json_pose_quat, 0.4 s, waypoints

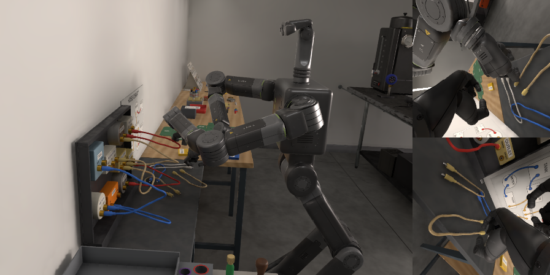R 396 -140 885, 7 -40 -91, 98 17 0, 10, tips 17 29 106, 17 65 107, 6 43 74, -10 40 66, -22 39 60. L 472 -151 1002, 42 -58 -70, 80 60 -1, 10, tips 17 -30 107, 18 -65 108, 6 -44 74, -10 -40 66, -22 -39 60. Base. Camera 317 1442 1513, 2 -96 -29, -100 -4 4
{"right": {"position": [0.396, -0.140, 0.885], "rotation": [0.159, 0.629, 0.749, -0.133], "gripper": 0.010, "thumb": [0.017, 0.029, 0.106], "index": [0.017, 0.065, 0.107], "middle": [0.006, 0.043, 0.074], "ring": [-0.010, 0.040, 0.066], "little": [-0.022, 0.039, 0.060]}, "left": {"position": [0.472, -0.151, 1.002], "rotation": [0.346, 0.412, 0.824, -0.178], "gripper": 0.010, "thumb": [0.017, -0.030, 0.107], "index": [0.018, -0.065, 0.108], "middle": [0.006, -0.044, 0.074], "ring": [-0.010, -0.040, 0.066], "little": [-0.022, -0.039, 0.060]}, "base": [0.000, 0.000, 0.000]}

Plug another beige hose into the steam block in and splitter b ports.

{"right": {"position": [0.415, -0.166, 0.887], "rotation": [0.243, 0.529, 0.797, -0.162], "thumb": [0.017, 0.029, 0.107], "index": [0.018, 0.065, 0.107], "middle": [0.006, 0.044, 0.074], "little": [-0.021, 0.039, 0.060]}, "left": {"position": [0.476, -0.169, 1.006], "rotation": [0.350, 0.414, 0.822, -0.176], "index": [0.017, -0.064, 0.108], "little": [-0.021, -0.039, 0.060]}}
